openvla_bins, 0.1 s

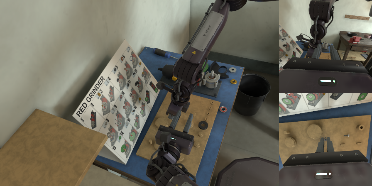R 136 92 1037, -12 56 82, 43 -72 55, 8. L 150 77 823, 43 -71 55, 90 26 -36, 30. Base. Camera 898, -12 -65 -75

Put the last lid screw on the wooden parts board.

129 130 130 127 131 125 20 128 128 128 128 128 128 69 128 128 128
